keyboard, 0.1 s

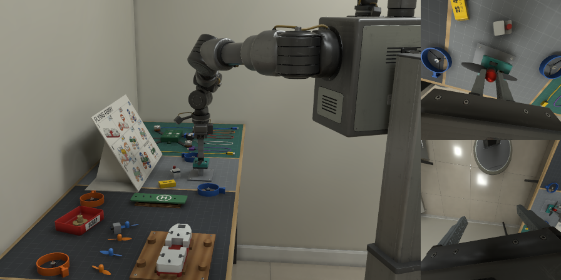R 488 145 1493, 0 100 0, -96 0 -27, 110. L -34 527 1635, 0 100 0, -2 0 100, 24. Camera 619, 0 28 96, 100 0 0

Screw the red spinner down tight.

L> e12 x11
